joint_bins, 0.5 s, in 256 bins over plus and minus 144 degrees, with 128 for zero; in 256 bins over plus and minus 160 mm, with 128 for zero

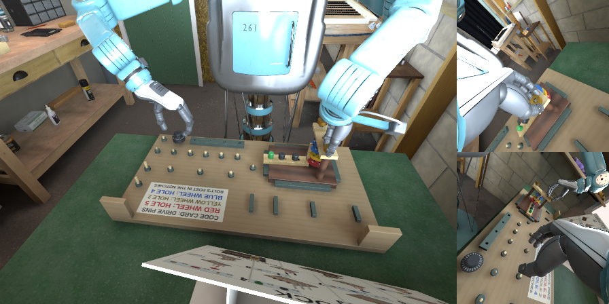R joints 71 62 -78 104 103 -55 -48, 436 -222 940, 0 0 -100, 18 98 0, 52, tips 15 13 124, 24 80 125, 7 80 125. L joints 92 13 -107 53 113 -107 -157, 484 177 947, 0 -1 -100, 96 -27 1, 18, tips 16 -31 124, 25 -63 125, 6 -63 125. Torso joints 343. Base. Camera 925 5 1306, -74 -12 -66, -14 99 -3

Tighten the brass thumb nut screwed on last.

128 128 128 128 128 128 128 139 128 128 128 128 128 128 128 128 128 128 128 129 127 128 128 129 8 129 136 131 129 124 130 128 124 130 128 128 128 128
